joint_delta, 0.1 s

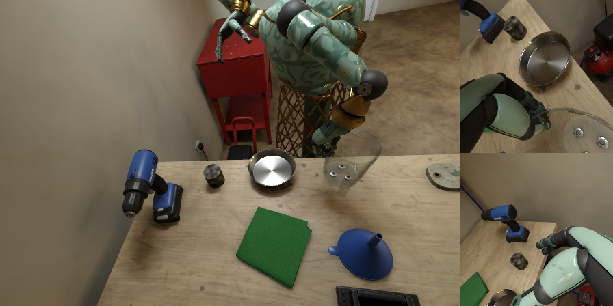R joints 150 37 88 136 95 71 -4, 316 -6 329, 38 79 -48, 74 -57 -35, 81, tips 13 -10 103, 18 89 104, 3 90 105. L joints 127 -10 -68 116 -102 77 49, 305 329 132, -23 15 -96, -81 52 27, 0, tips 12 -33 104, 18 -42 105, 3 -44 104. Torso joints 743. Camera 651 524 603, -25 -62 -75, -78 59 -22

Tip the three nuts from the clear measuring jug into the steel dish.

R500500500501500500501500 L488487482487505487600500t505471484i498520489m500507496
